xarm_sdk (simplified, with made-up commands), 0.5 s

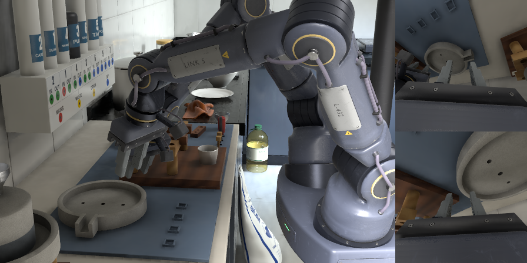R 526 -114 91, 30 -40 -87, 81 59 0, 36. L 522 111 190, 25 -28 -93, 65 76 -5, 36. Base. Camera 423 1070 565, -4 -95 -30, -100 4 0
right.set_servo_cartesian([526.4, -113.9, 90.5, 180.0, 30.1, 126.1])
right.set_gripper_position(279)
left.set_servo_cartesian([521.7, 111.3, 190.3, -176.8, 22.1, 140.7])
left.set_gripper_position(278)
base.move(0.0, 0.0, 0.0)

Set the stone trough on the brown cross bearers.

right.set_servo_cartesian([526.4, -114.2, 90.5, 180.0, 30.0, 126.2])
left.set_servo_cartesian([608.2, 23.4, 148.8, -179.1, 28.7, 128.4])
base.move(0.1, 0.1, 0.0)
